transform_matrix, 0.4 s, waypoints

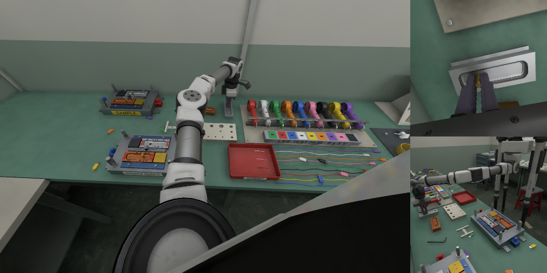R 808 -400 36, 0 -1 -100, -92 40 0, 8. Base. Head -22 52. Camera 238 -27 592, 57 -23 -79, -38 -93 0
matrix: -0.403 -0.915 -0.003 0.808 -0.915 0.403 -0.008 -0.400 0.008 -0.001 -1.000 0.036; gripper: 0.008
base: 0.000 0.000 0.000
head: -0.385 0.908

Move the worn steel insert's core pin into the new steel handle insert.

matrix: -0.403 -0.915 -0.004 0.809 -0.915 0.403 -0.008 -0.399 0.009 0.001 -1.000 0.034; gripper: 0.026
